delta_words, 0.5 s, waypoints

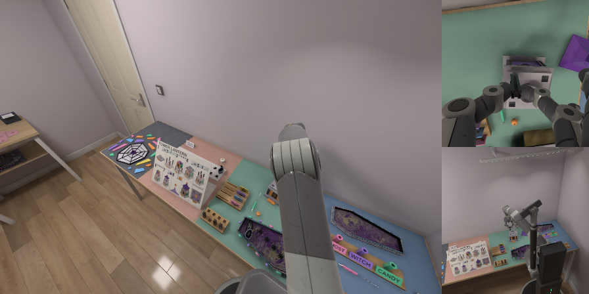R 361 690 559, 4 100 -4, 72 -6 -69, 8, tips 0 -16 175, 30 98 175, 0 15 178, -30 94 177. Base. Head 33 42. Camera 868, 0 66 75, 100 0 0

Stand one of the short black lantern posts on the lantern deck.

R left 4 down 4 near 4 tipaway 0 close 8t500511496i500500500m500483493r500500500 B500500499
